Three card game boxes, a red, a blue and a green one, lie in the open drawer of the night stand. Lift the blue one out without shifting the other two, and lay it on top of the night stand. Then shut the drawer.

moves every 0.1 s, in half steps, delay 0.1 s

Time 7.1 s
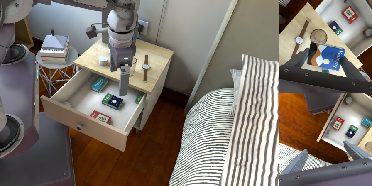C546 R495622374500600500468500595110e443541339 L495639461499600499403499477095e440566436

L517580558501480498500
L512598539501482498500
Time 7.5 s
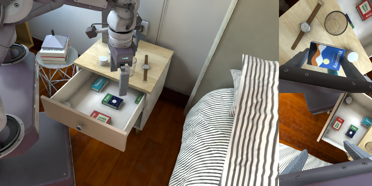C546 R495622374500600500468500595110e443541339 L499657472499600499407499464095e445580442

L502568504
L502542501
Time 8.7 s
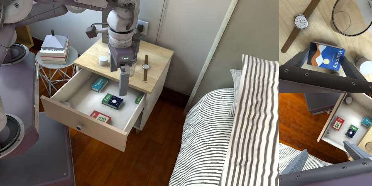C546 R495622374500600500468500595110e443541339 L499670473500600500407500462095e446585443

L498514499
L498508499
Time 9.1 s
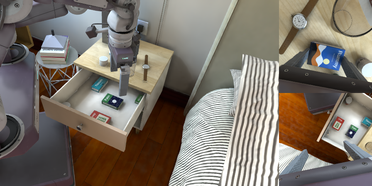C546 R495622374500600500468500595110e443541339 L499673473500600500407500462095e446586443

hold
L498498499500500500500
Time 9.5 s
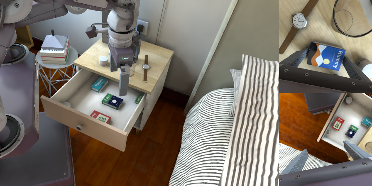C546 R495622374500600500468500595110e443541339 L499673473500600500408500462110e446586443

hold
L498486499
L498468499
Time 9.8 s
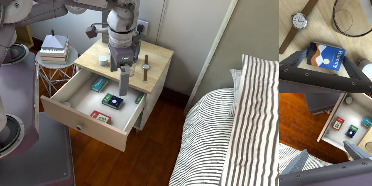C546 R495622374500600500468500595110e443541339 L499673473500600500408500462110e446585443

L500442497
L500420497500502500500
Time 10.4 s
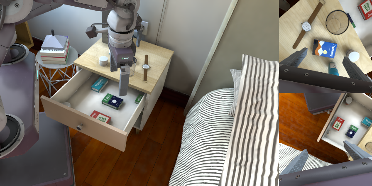C546 R495622374500600500468500595110e443541339 L498646470501600501405501469110e442572440

L477442445499516502500
L469476433499516502500
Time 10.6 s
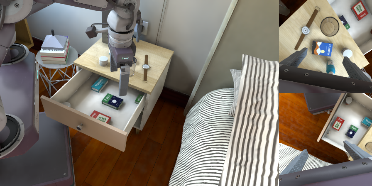C546 R495622374500600500468500595110e443541339 L496639465500600500403501474110e439565436

L463506418500516500500
L459526407500516500500
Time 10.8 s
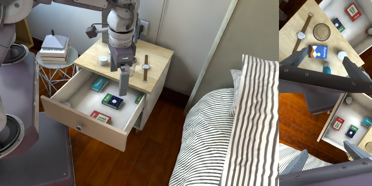C546 R495622374500600500468500595110e443542339 L493639459500600500402500479110e437561434

L458532403499518502500
L456534405499518502500
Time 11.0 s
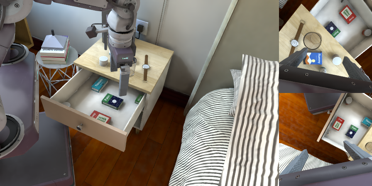C546 R495622374500600500468500595110e443542339 L488643446501600501401501487110e431552426

L456534405499518502500
L456534402499520502500
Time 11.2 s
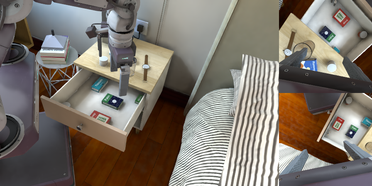C546 R495622374500600500468500595110e443542339 L483647436500600501400500494110e428549421

L456534402497520500500
L458534403497518500500
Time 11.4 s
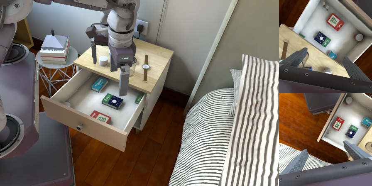C546 R495622374500600500468500595110e443542339 L480650428500600501400500499110e427548419

L458534403499518502500
L458534403499518502500
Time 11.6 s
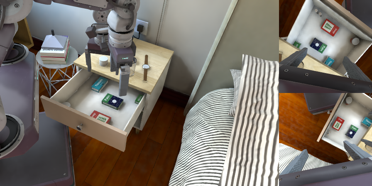C546 R495622374500600500468500595110e443542339 L475654418500600501400500506110e425546414

L458534403497518500500
L458534403497518500500
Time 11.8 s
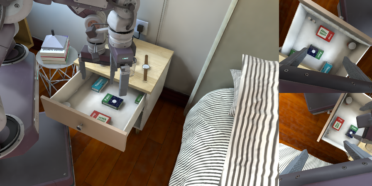C546 R495622374500600500468500595110e443542339 L470657408500600501401500513110e425545410

L458534403499518502500
L458534403499518502500
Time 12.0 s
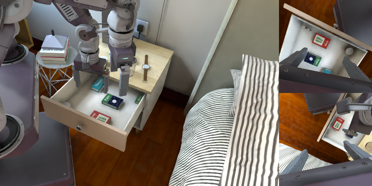C546 R495622374500600500468500595110e443542339 L465662395500600501402500521110e424545402

L459536405497518500500
L461540406497518500500
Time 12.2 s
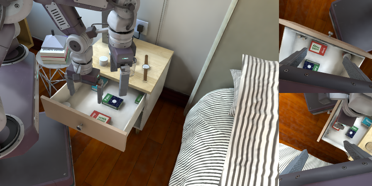C546 R495622374500600500468500595110e443542339 L460666385500600501404500528110e424546397

L464552414497516500500
L470562429497514500500
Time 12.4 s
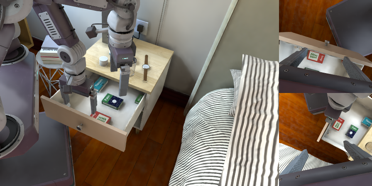C546 R495622374500600500468500595110e443542339 L457670378500600501406500533110e425547393

L483572458497510500500
L494572485
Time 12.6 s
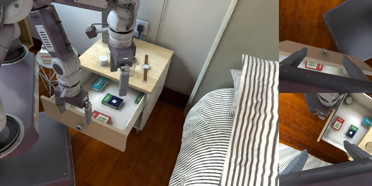C546 R495622374500600500468500595110e443542339 L454679371500600501407500538110e429554385

L504556508
L509534523
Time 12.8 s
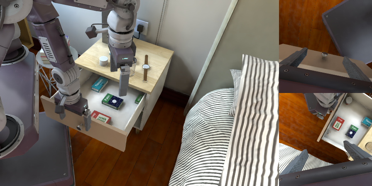C546 R495622374500600500468500595110e443542339 L454685372500600500408500538110e433558383

L510516526
L508504522
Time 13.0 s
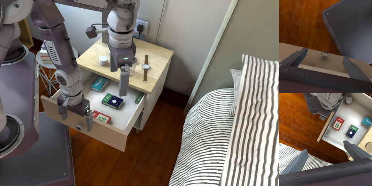C546 R495622374500600500468500595110e443542339 L455687374500600500408500538110e434559384

L505498512
hold
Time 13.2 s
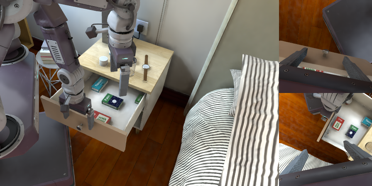C546 R495622374500600500468500595110e443542339 L456688376500600500408500538110e436560386

hold
hold
L501500506
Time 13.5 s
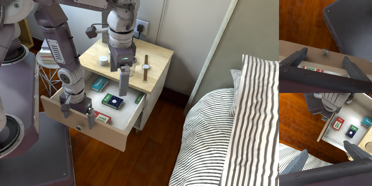C546 R495622374500600500468500595110e443542339 L456687376500600500408500538110e436560386

L504500514
L509500523
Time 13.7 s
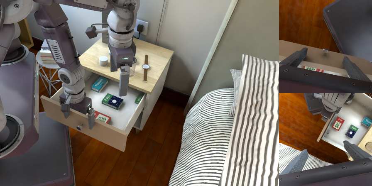C546 R495622374500600500468500595110e443542339 L456688377500600500408500538110e436560387

L512498533
L519498546
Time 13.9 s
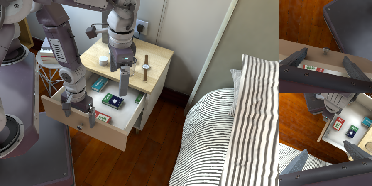C546 R495622374500600500468500595110e443542339 L457688379500600500408500538110e437560389

L525498561
L530498577
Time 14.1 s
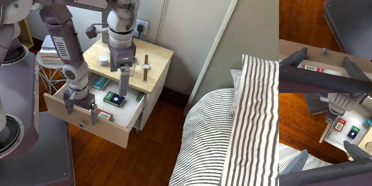C546 R495622374500600500468500595110e443542339 L460688384500600500408500538110e439560393

L534498585
L534498588
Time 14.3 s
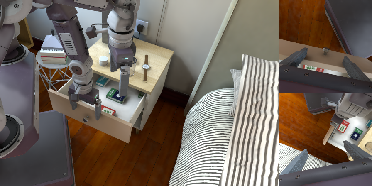C546 R495622374500600500468500595110e443542339 L463688393500600499408500538110e441560400

L534498588
L534498588
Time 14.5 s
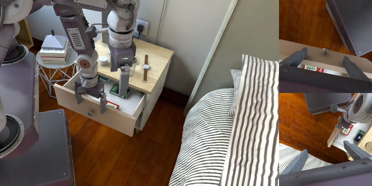C546 R495622374500600500468500595110e443542339 L466688400500600499408500538110e442561403

L534498585
L534498585
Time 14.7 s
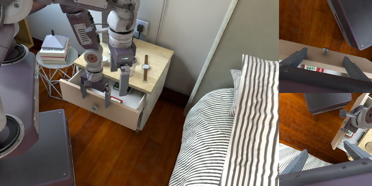C546 R495622374500600500468500595110e443542339 L471688411500600499408500538110e443562413

L533498583
L530498574
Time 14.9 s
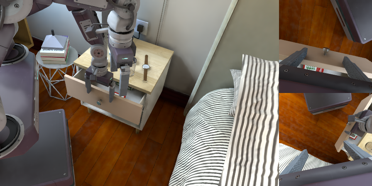C546 R495622374500600500468500595110e443542339 L473688418499600499408500538110e444563415

L525498561
L519498546
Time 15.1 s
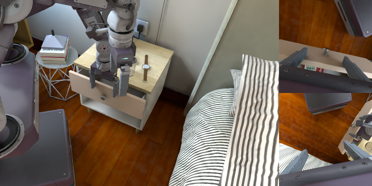C546 R495622374500600500468500595110e443541339 L477688427499600499408500538110e444566422

L513498534
L509498523
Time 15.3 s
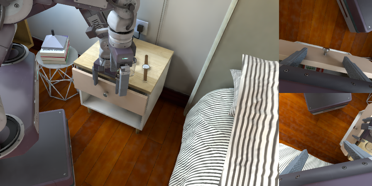C546 R495622374500600500468500595110e443541339 L479688431499600499408500538110e445566423

L507498516501500498500
L505498509
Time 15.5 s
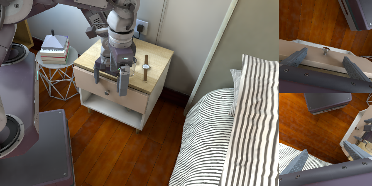C546 R495622374500600500468500595110e443541339 L480688434500600500408500538110e445567425

hold
hold
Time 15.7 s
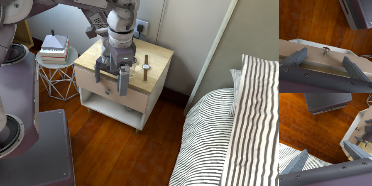C546 R495622374500600500468500595110e443541339 L480688435500600500408500538110e445568425

L498498490
L492496478
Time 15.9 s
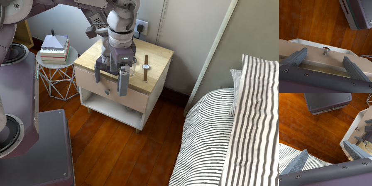C546 R495622374500600500468500595110e443541339 L480688435500600500408500538110e445568425

L481492456
L475482439
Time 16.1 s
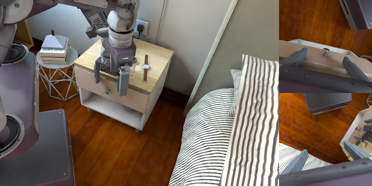C546 R495622374500600500468500595110e443542339 L479687432500600500408500538110e444566423

L474470437
L476460444
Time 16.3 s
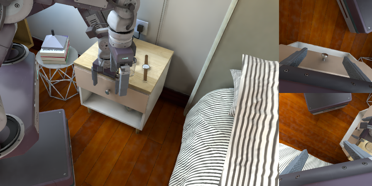C546 R495622374500600500468500595110e443542339 L477686427500600500408500538110e443564420

L482466459
L487476474
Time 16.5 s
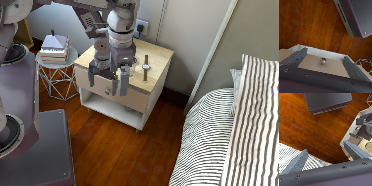C546 R495622374500600500468500595110e443542339 L474681420501600500408500538110e440558415

L495488488
hold
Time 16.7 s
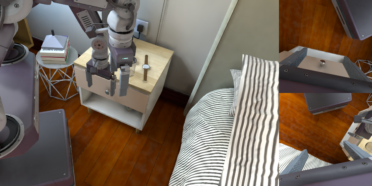C546 R495622374500600500468500595110e443542339 L473679418501600500408500538110e439557414

hold
hold
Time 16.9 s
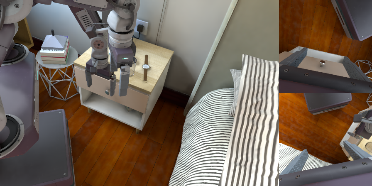C546 R495622374500600500468500595110e443542339 L473679418500600500408500538110e439557414

hold
hold
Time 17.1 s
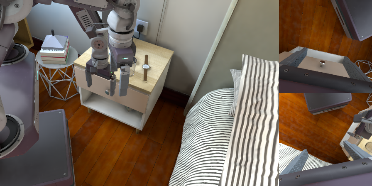C546 R495622374500600500468500595110e443542339 L473679418500600500408500538110e439557414

hold
hold
